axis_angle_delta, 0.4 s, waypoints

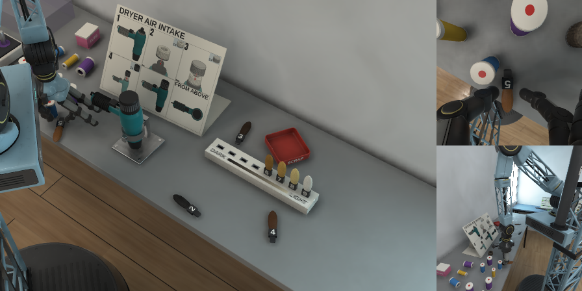R 193 377 49, 1 -1 -100, 95 -32 1, 35, tips 0 -30 176, 30 123 158, 0 28 178, -30 125 157. Base. Camera 342 -1031 1456, 17 63 -76, 97 -25 1

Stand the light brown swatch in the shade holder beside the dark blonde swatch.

position: -0.2 0.0 -2.1; rotation: 0.06 -0.22 0.97 2.0; gripper: 3.1; thumb: 0.0 0.2 -0.1; index: 0.0 0.1 -0.1; middle: 0.0 -0.4 -0.1; ring: 0.0 -0.1 0.1
base: 0.0 0.0 0.0
